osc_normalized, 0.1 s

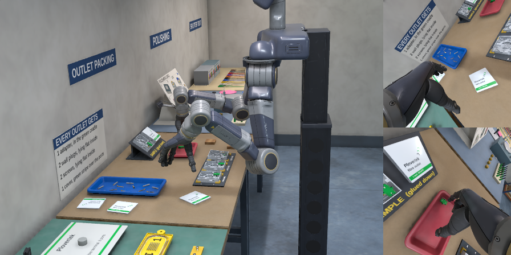R 493 -252 61, -4 26 -97, 14 -96 -26, 58, tips 15 -3 125, 15 97 125, 6 44 74, -10 41 66, -21 39 60. L 354 360 165, 0 0 -100, -87 50 0, 96, tips 15 12 123, 21 -106 124, 4 -106 125, -13 -107 122, -28 -104 102. Base. Camera -10 1887 756, 20 -94 -28, -98 -19 -4

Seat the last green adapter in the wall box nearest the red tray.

[-0.003, 0.003, -0.033, 0.001, 0.006, 0.009, -0.21, 0.000, 0.000, 0.000, 0.000, 0.000, 0.000, 0.000, 0.000, 0.000, 0.000, 0.000, 0.000, 0.000, 0.000, 0.000, 0.000, 0.000, 0.000, 0.000, 0.000, 0.000, -1.00, 0.000, 0.000, 0.000, 0.000, 0.000, 0.000, 0.000, 0.000, 0.000, 0.000, 0.000, 0.000, 0.000, 0.000, 0.000, 0.000, 0.000, 0.000]
